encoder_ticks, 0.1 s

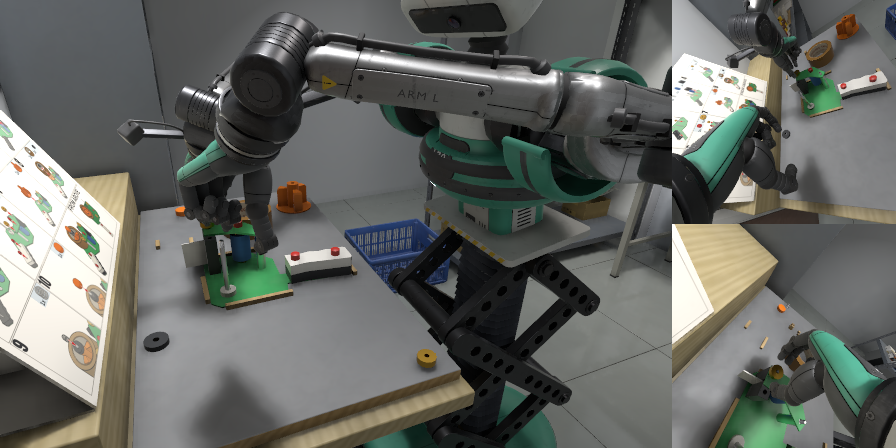R joints 121 11 -115 75 96 -108 146, 547 -98 126, 0 0 -100, 0 -100 0, 37, tips 16 21 124, 24 73 125, 6 73 125, -10 40 63, -21 40 58. L joints 128 59 -107 94 128 -66 -40, 526 199 212, 1 -1 -100, -35 94 -1, 37, tips 15 -11 113, 15 -83 114, 7 -44 74, -10 -40 66, -21 -39 60. Torso joints 213. Base. Camera 587 643 440, -33 -84 -43, -93 36 -1
3425,2168,737,2905,3143,823,3710,37,16,21,124,24,73,125,6,73,125,-10,40,63,-21,40,58,3499,2722,828,3114,3499,1294,1594,37,15,-11,113,15,-83,114,7,-44,74,-10,-40,66,-21,-39,60,213,0,0,2048

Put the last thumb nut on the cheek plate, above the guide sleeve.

3447,2171,754,2945,3134,824,3682,47,15,16,124,24,78,125,6,78,125,-10,40,65,-21,40,58,3500,2723,828,3115,3499,1294,1594,37,14,-11,113,15,-83,114,7,-44,75,-10,-40,65,-21,-39,59,213,0,0,2048
